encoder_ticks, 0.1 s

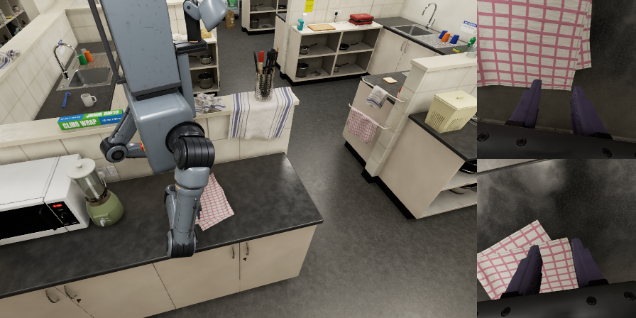R joints -22 18 -78 105 68 -71 -67, 34 -34 1008, 0 0 -100, -98 21 0, 42. L joints -53 -8 9 120 -5 -67 70, 102 268 1007, 0 0 -100, -98 22 0, 41. Torso joints 773. Base. Camera -100 -828 2139, 33 65 -68, 89 -45 0
1800,2257,1161,3244,2824,1240,1288,42,1447,1953,2150,3411,1988,1290,2847,41,773,0,0,2048

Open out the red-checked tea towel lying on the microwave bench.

1801,2256,1162,3244,2824,1240,1288,42,1448,1953,2150,3411,1988,1289,2847,41,773,-25,4,2051
